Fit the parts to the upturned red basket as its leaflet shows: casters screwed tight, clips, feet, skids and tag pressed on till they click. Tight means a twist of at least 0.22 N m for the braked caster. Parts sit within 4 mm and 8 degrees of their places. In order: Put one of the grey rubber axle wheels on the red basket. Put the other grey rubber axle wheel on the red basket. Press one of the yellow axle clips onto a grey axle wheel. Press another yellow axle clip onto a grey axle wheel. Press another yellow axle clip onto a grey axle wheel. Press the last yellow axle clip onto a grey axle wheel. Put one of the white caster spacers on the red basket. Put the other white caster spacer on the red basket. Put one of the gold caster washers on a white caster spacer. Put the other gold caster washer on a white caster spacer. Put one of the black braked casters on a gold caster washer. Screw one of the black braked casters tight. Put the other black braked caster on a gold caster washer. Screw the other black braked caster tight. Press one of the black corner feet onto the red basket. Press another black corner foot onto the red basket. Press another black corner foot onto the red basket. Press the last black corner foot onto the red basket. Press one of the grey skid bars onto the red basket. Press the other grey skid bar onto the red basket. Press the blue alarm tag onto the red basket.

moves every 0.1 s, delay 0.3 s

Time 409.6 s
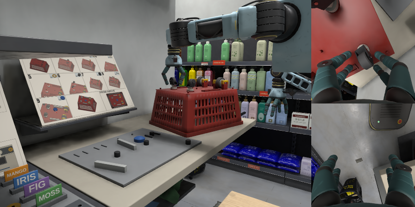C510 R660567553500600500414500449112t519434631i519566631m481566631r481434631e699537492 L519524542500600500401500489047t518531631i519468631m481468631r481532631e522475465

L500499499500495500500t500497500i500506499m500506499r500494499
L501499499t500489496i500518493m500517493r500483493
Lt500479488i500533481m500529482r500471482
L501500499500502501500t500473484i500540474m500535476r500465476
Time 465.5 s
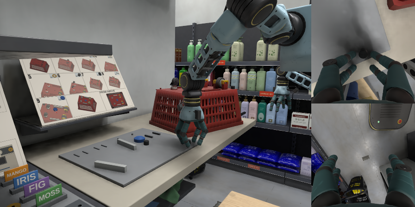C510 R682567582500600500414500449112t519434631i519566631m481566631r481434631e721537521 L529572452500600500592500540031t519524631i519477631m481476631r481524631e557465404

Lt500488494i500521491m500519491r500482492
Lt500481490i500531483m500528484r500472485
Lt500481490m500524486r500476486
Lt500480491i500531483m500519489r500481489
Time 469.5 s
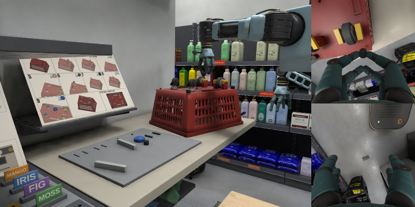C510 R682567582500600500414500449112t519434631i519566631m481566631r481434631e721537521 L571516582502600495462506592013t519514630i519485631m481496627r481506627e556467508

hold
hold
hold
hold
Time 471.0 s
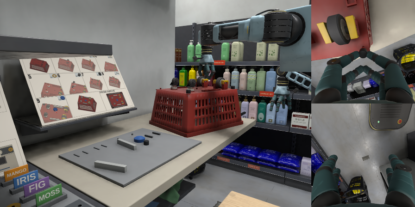C510 R682567582500600500414500449112t519434631i519566631m481566631r481434631e721537521 L571523584502600496460504592013t519514630i519485631m481496627r481506627e558471510

L500510499
L500509499
L500508499
L500507498
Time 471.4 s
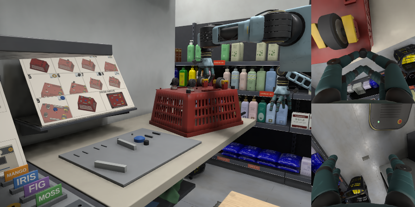C510 R682567582500600500414500449112t519434631i519566631m481566631r481434631e721537521 L570527583502600496460504592013t519514630i519485631m481496627r481506627e557473509

L500506498
hold
L500501499
L499497498
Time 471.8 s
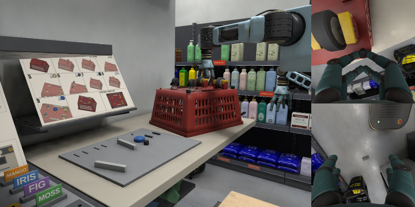C510 R682567582500600500414500449112t519434631i519566631m481566631r481434631e721537521 L571529583501600497460504592013t519514630i519485631m481496627r481506627e557474509

L499496498
hold
L500497498
hold
hold
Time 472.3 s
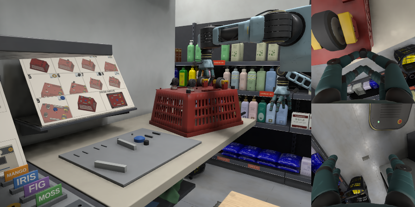C510 R682567582500600500414500449112t519434631i519566631m481566631r481434631e721537521 L571529583502600496460504592013t519514630i519485631m481496627r481506627e557474509

L500499498
hold
hold
hold
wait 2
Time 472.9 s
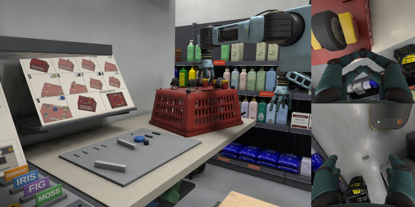C510 R682567582500600500414500449112t519434631i519566631m481566631r481434631e721537521 L571529583502600496460504592013t519514630i519486631m481496627r481506627e557474509

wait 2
Lt500487495i500523489m500513493r500486493
Lt500496498i500507497m500504498r500496498
Lt500501500i500499500m500499500r500501500
Lt500503500i500497500m500497500r500503500
Lt500505500i500495500m500493501r500506501
Lt500508500i500493500m500488502r500510502
Lt500506500m500487503r500511503
Lt500503500m500489503r500510502
L500499499m500493502r500507502
L500493499m500496501
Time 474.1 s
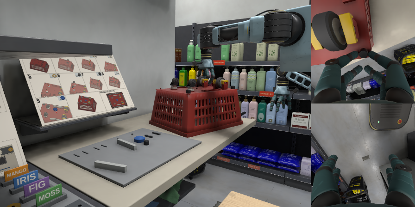C510 R682567582500600500414500449112t519434631i519566631m481566631r481434631e721537521 L571529583502600496460504592024t519520631i519481631m481489628r481512628e557474509

L500485498m500497501r500503501
L498472496
L495462491500501500500
L487457480500503500500r500501500
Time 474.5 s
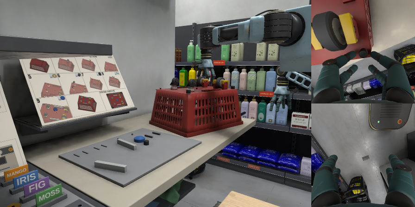C510 R682567582500600500414500449112t519434631i519566631m481566631r481434631e721537521 L570528583502600496460504592031t519523631i519477631m481479631r481521631e557473509

L479458468500505500500
L469466455500506500500
L462475445500507500500
L458486439499507500500
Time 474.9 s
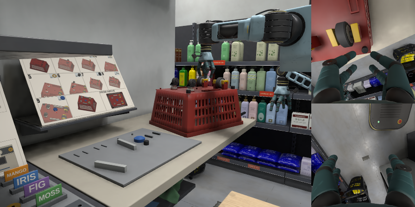C510 R682567582500600500414500449112t519434631i519566631m481566631r481434631e721537521 L569517581502600497461504592031t519523631i519477631m481477631r481523631e555468507

L457493436499508500500
L456499436499509500500
L457501436499509500500
L457502436499509500500
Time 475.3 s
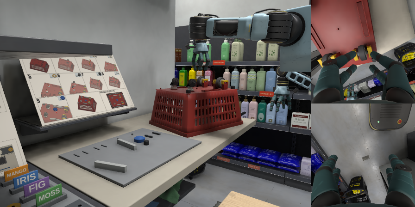C510 R682567582500600500414500449112t519434631i519566631m481566631r481434631e721537521 L557507564501600498469502595031t519523631i519477631m481477631r481523631e542465491

L458504437499509500500
L458507437499510500500
L459511437500510500500
L461518436500510500500
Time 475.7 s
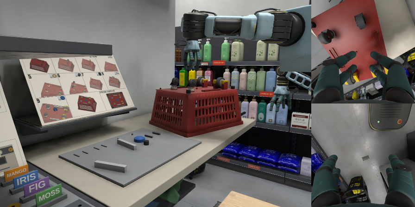C510 R682567582500600500414500449112t519434631i519566631m481566631r481434631e721537521 L541507542500600498479502598031t519523631i519477631m481477631r481523631e533467468

L463524437500510500500
L465529438499510500500
L467532439500510500500
L470535440500509500500
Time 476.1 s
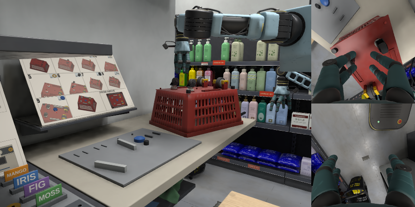C510 R682567582500600500414500449112t519434631i519566631m481566631r481434631e721537521 L526511521500600499491501600031t519523631i519477631m481477631r481523631e533470446

L472537441500509501500
L474540442500509501500
L475543443500509501500e519499469
L476545443500508501500e518500476
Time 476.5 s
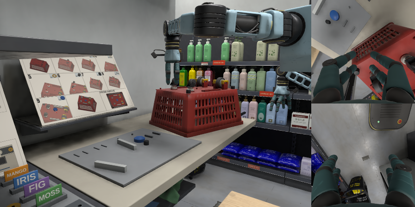C510 R682567582500600500414500449112t519434631i519566631m481566631r481434631e721537521 L514522500501600500503500600031t519523631i519477631m481477631r481523631e538471427

L477545444500508501500e514501479
L477545445500507501500
L478544447500507500500
L481541452500505501500
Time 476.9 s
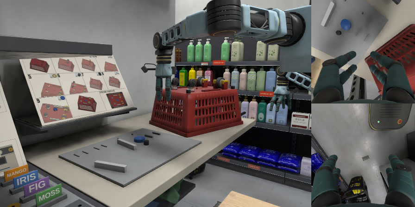C510 R682567582500600500414500449112t519434631i519566631m481566631r481434631e721538522 L504537480500600500514500599031t519523631i519477631m481477631r481523631e545471416

L484536460501504501500
L489527472
L494518484500501501500
L498509493
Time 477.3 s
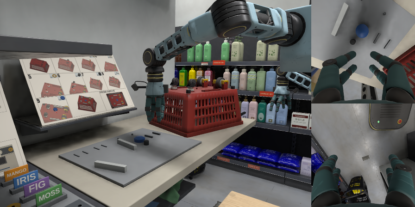C510 R682567582500600500414500449112t519434631i519566631m481566631r481434631e721537522 L495553461501600500522500597031t519523631i519477631m481477631r481523631e548470413

hold
hold
hold
hold
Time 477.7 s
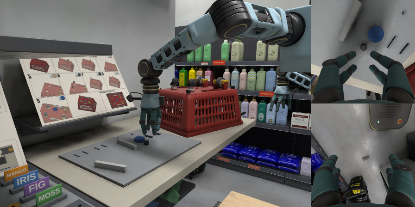C510 R682567582500600500414500449112t519434631i519566631m481566631r481434631e721537522 L492561454500600500524500597031t519523631i519477631m481477631r481523631e547471413

hold
L502499501
hold
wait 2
L502505501
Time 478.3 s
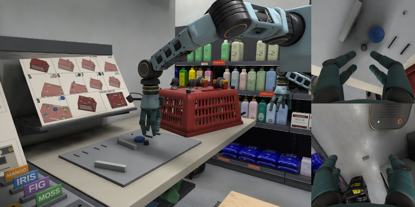C510 R682567582500600500414500449112t519434631i519566631m481566631r481434631e721537522 L492561454500600500524500597031t519523631i519477631m481477631r481523631e547471413

L501512501
L501519501
L501521500
L502520500
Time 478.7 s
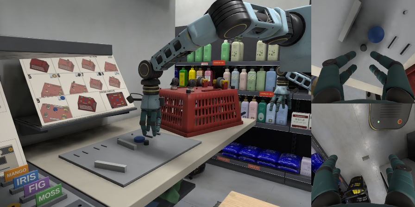C510 R682567582500600500414500449112t519434631i519566631m481566631r481434631e721537522 L492562454500600500524500597031t519523631i519477631m481477631r481523631e547471413

L502516499
L501509500
hold
hold
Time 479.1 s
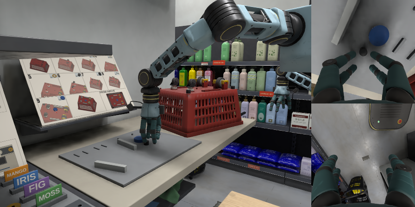C510 R682567582500600500414500449112t519434631i519566631m481566631r481434631e721537522 L492570454500600500524500597031t519523631i519477631m481477631r481523631e544472417

Lt500495501i500506500m500506500r500494500
Lt500489501i500511500m500511500r500489500
Lt500496501i500504500m500503500r500496500
L502499500t500494498i500511497m500511497r500489497
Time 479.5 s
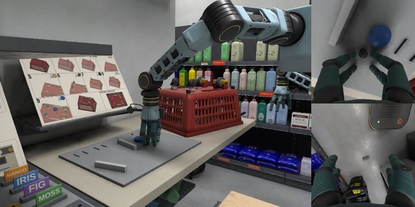C510 R682567582500600500414500449112t519434631i519566631m481566631r481434631e721537522 L492572454500600500524500597031t519523631i519477631m481477631r481523631e544473418

Lt500487494i500521491m500521491r500480491
Lt500479490i500531484m500531484r500470484
Lt500480490i500529484m500525485
Lt500480490i500530483
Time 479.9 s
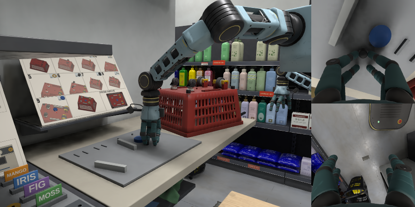C510 R682567582500600500414500449112t519434631i519566631m481566631r481434631e721537522 L492572454500600500524500597016t519516631i519484631m481486630r481514630e544473418

Lm500520488
Lt500481491r500480488
hold
hold
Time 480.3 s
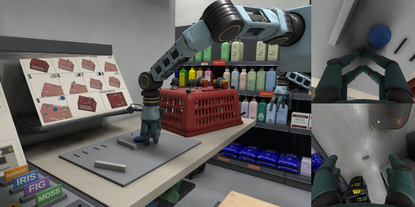C510 R682567582500600500414500449112t519434631i519566631m481566631r481434631e721537522 L492572454500600500524500597013t519514630i519486630m481495627r481505627e544473418

L501493501
L502485503500501500500
L503473513500507500500
L504463525500514500500
L504455538500525500500
L504450547500534500500
L505450551499541500500
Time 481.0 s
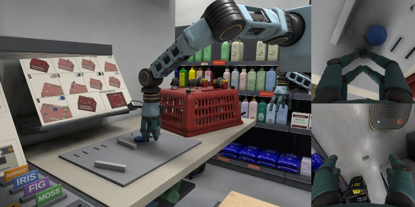C510 R682567582500600500414500449112t519434631i519566631m481566631r481434631e721537522 L493567456500600500526500596013t519514630i519486630m481495627r481505627e545472416

L505452551499543500500
L505457551500544500500
L504461551500544500500
L505467551500543500500
